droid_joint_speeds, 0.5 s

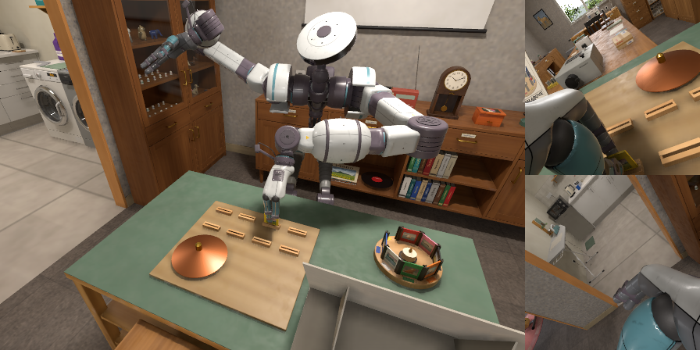R joints 79 119 -10 132 -108 99 0, 490 -608 462, 86 -35 -37, -49 -78 -40, 119, tips 21 -14 152, 30 130 154, 6 130 155. L joints 126 20 -92 103 47 -84 86, 784 -113 55, 9 -1 -100, -100 1 -9, 0, tips 21 -49 153, 25 -68 155, 9 -54 90. Torso joints 275. Base. Camera 1464 -16 648, -83 -16 -53, -19 98 0

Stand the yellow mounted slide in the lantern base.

[0.00, 0.00, 0.01, 0.00, 0.00, 0.00, 0.00, 0.00, 0.000, 0.000, 0.000, 0.000, 0.000, 0.000, 0.000, 0.000, 0.000, 0.13, 0.08, 0.09, 0.10, 0.05, -0.11, 0.03, 1.00, 0.000, -0.002, -0.001, 0.000, 0.000, 0.000, 0.000, 0.000, -0.009, -0.002, 0.000, 0.000, 0.000]
